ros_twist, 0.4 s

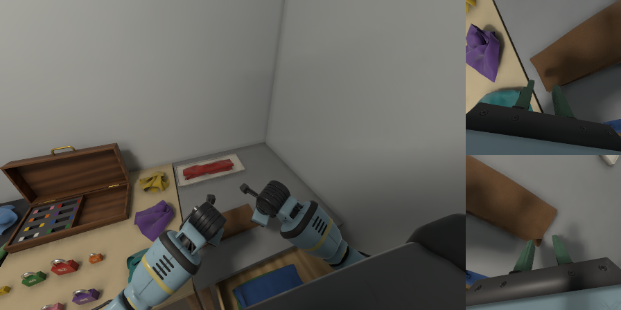R 437 -231 881, 38 -3 -92, 70 -64 31, 36. L 416 -9 880, 36 14 -92, -53 -78 -33, 36. Base. Head -17 37. Camera 93 -26 1457, 76 -24 -60, -30 -96 0

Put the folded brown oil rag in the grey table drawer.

right_twist: {linear: {x: 0.030, y: 0.005, z: -0.010}, angular: {x: 0.22, y: 0.27, z: -0.57}}
right_gripper: {position: 0.036}
left_twist: {linear: {x: 0.030, y: 0.004, z: -0.006}, angular: {x: -0.31, y: 0.18, z: 0.53}}
left_gripper: {position: 0.036}
cmd_vel: {linear: {x: 0.000, y: 0.000}, angular: {z: 0.000}}
head: {pan: 0.00, tilt: 0.00}
